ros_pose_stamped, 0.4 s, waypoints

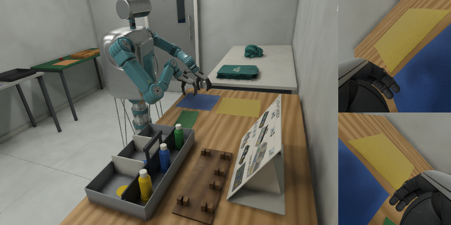R 381 -31 111, 2 0 -100, 99 -10 2, 49, tips 15 15 125, 21 78 125, 4 78 125. L 452 183 61, 2 0 -100, -97 24 -2, 49, tips 15 -15 125, 21 -79 125, 4 -78 125. Base. Camera 610 -1400 678, -24 86 -45, 97 22 -9
right_pose: {position: {x: 0.3812, y: -0.0305, z: 0.1112}, orientation: {x: 0.741, y: 0.671, z: 0.006, w: 0.007}}
right_gripper: {position: 0.0487}
right_thumb: {thumb_x: 0.0153, thumb_y: 0.0146, thumb_z: 0.1245}
right_index: {index_x: 0.0212, index_y: 0.0784, index_z: 0.1252}
right_middle: {middle_x: 0.0043, middle_y: 0.0782, middle_z: 0.1251}
left_pose: {position: {x: 0.4524, y: 0.1833, z: 0.0611}, orientation: {x: -0.615, y: 0.789, z: -0.006, w: 0.007}}
left_gripper: {position: 0.0485}
left_thumb: {thumb_x: 0.0152, thumb_y: -0.0149, thumb_z: 0.1245}
left_index: {index_x: 0.0213, index_y: -0.0787, index_z: 0.1254}
left_middle: {middle_x: 0.0040, middle_y: -0.0782, middle_z: 0.1253}
base: {forward: 0.0000, left: 0.0000, turn_left: 0.000}

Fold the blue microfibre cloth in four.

right_pose: {position: {x: 0.4015, y: -0.0016, z: 0.0591}, orientation: {x: 0.787, y: 0.617, z: 0.003, w: 0.007}}
right_gripper: {position: 0.0486}
right_thumb: {thumb_x: 0.0152, thumb_y: 0.0143, thumb_z: 0.1245}
right_index: {index_x: 0.0212, index_y: 0.0783, index_z: 0.1249}
right_middle: {middle_x: 0.0043, middle_y: 0.0783, middle_z: 0.1251}
left_pose: {position: {x: 0.4490, y: 0.1891, z: 0.0594}, orientation: {x: -0.615, y: 0.789, z: -0.006, w: 0.007}}
left_gripper: {position: 0.0481}
left_thumb: {thumb_x: 0.0150, thumb_y: -0.0149, thumb_z: 0.1243}
left_index: {index_x: 0.0210, index_y: -0.0781, index_z: 0.1247}
left_middle: {middle_x: 0.0040, middle_y: -0.0789, middle_z: 0.1255}
base: {forward: 0.0000, left: 0.0001, turn_left: 0.000}
